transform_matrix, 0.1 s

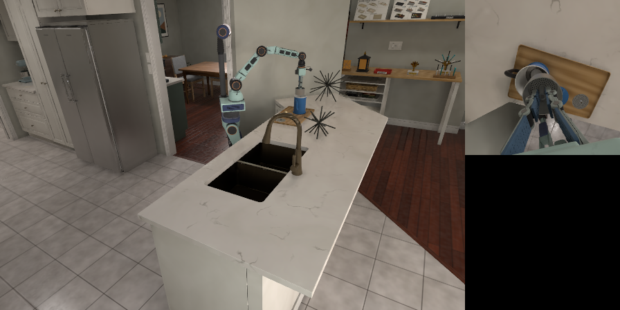R 610 -77 1161, 0 0 -100, -10 -100 0, 15. Base. Camera -213 -2646 1852, 6 89 -45, 99 -9 -5
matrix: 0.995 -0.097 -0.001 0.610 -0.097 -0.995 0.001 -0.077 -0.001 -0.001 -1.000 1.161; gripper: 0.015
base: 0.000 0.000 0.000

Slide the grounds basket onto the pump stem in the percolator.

matrix: 0.995 -0.097 0.004 0.623 -0.097 -0.995 0.005 -0.056 0.003 -0.006 -1.000 1.158; gripper: 0.000
